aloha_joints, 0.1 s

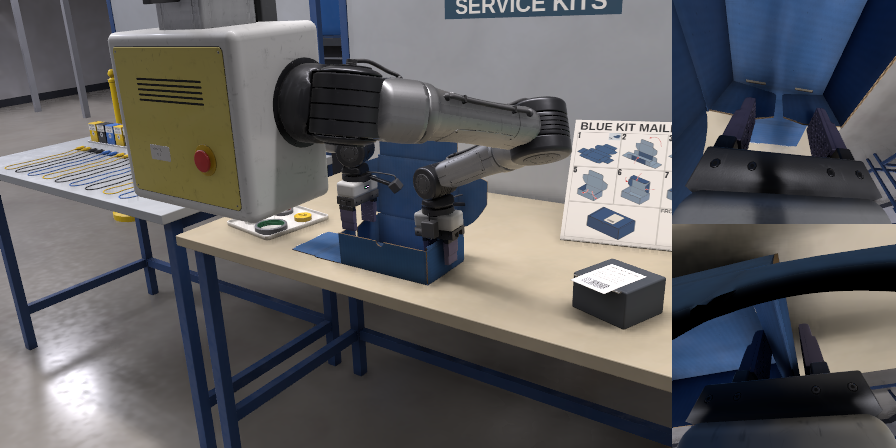R joints 76 26 -111 94 73 -68 75, 484 -109 840, 0 -6 -100, 1 -100 6, 36. L joints 78 30 -107 100 76 -70 -15, 480 114 887, -1 0 -100, -100 -1 1, 65. Torso joints 398. Base. Camera -694 -838 1416, 71 62 -33, 64 -77 -7
[1.365, 0.528, -1.861, 1.752, 1.323, -1.228, -0.269, 0.69, 1.327, 0.452, -1.940, 1.648, 1.269, -1.183, 1.302, 0.39, 0.398, 0.000, 0.000, 0.000]

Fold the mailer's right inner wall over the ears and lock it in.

[1.350, 0.525, -1.865, 1.739, 1.322, -1.214, -0.279, 0.70, 1.332, 0.404, -1.983, 1.623, 1.249, -1.279, 1.344, 0.38, 0.397, 0.000, 0.000, 0.000]
